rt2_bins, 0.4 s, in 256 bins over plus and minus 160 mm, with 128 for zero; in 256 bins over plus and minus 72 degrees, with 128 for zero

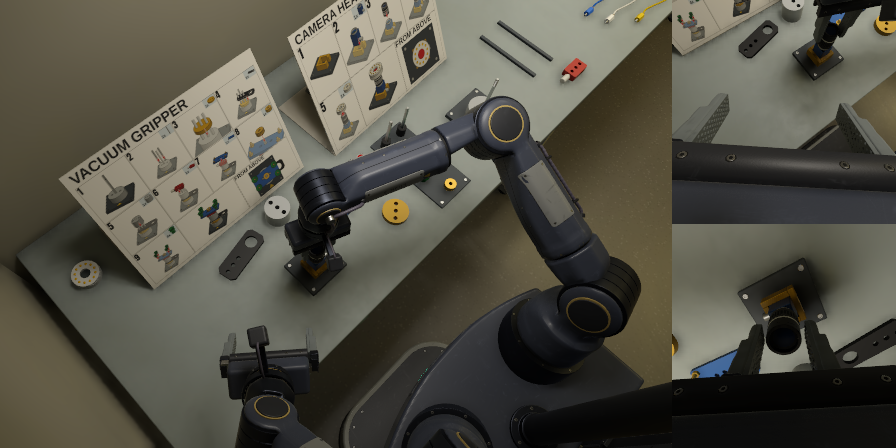R 487 55 94, 0 0 -100, 35 94 0, 41. L 392 250 218, 51 -43 -74, -64 -76 1, 110. Base. Camera 221 344 1064, 26 -33 -91, -70 -71 6

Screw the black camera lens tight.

0 128 128 128 128 128 199 160 128 128 128 128 128 128 0 128 128 128
